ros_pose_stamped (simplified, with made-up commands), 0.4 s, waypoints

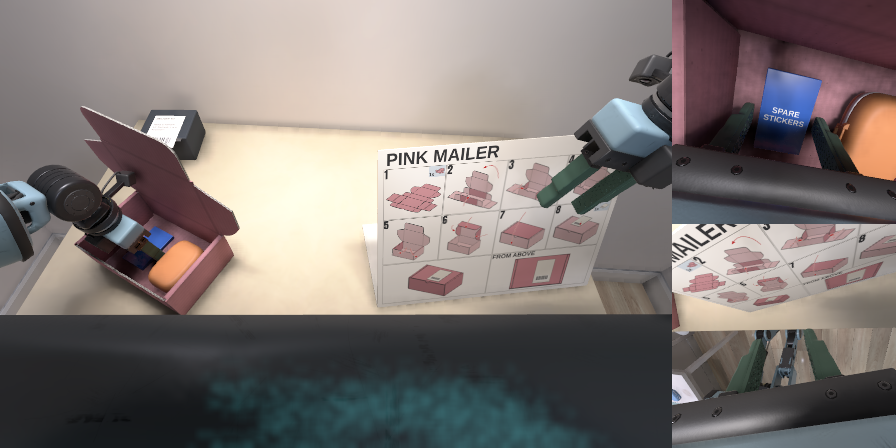R 364 -290 1088, -1 27 -96, 1 -96 -27, 45. L 453 398 817, 11 -7 -99, -48 -88 1, 67. Base. Head 0 56. Camera 109 0 1412, 56 0 -83, 0 -100 0
right_pose: {position: {x: 0.3645, y: -0.2899, z: 1.0882}, orientation: {x: -0.991, y: -0.004, z: 0.002, w: 0.134}}
right_gripper: {position: 0.0452}
left_pose: {position: {x: 0.4531, y: 0.3984, z: 0.8170}, orientation: {x: 0.967, y: -0.248, z: 0.064, w: 0.019}}
left_gripper: {position: 0.0669}
base: {forward: 0.0000, left: 0.0000, turn_left: 0.000}
head: {pan: -0.001, tilt: 0.976}

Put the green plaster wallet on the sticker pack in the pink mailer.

right_pose: {position: {x: 0.3644, y: -0.2899, z: 1.0884}, orientation: {x: -0.991, y: -0.004, z: 0.002, w: 0.134}}
left_pose: {position: {x: 0.4460, y: 0.4042, z: 0.9516}, orientation: {x: 0.969, y: -0.239, z: 0.066, w: 0.018}}
base: {forward: 0.0001, left: -0.0001, turn_left: 0.000}
head: {pan: 0.001, tilt: 0.977}
